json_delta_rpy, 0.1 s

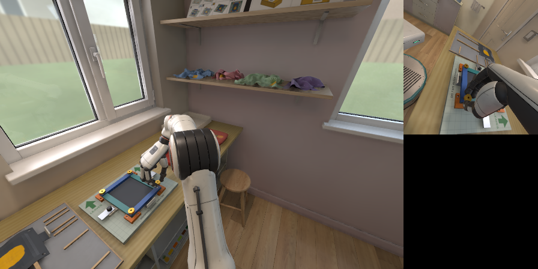R 562 -124 884, -1 0 -100, 6 100 0, 16, tips 22 47 176, 34 85 178, 8 84 176, -14 61 79, -31 59 72. Base. Camera 8 94 1452, 64 -59 -49, -68 -73 0

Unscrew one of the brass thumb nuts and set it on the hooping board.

{"arm": {"position": {"x": 1.6, "y": -4.5, "z": 0.0}, "rotation": {"roll": 0.0, "pitch": -0.2, "yaw": -3.9}, "grip": 0.01, "thumb": {"thumb_x": 0.0, "thumb_y": 1.6, "thumb_z": -0.5}}}
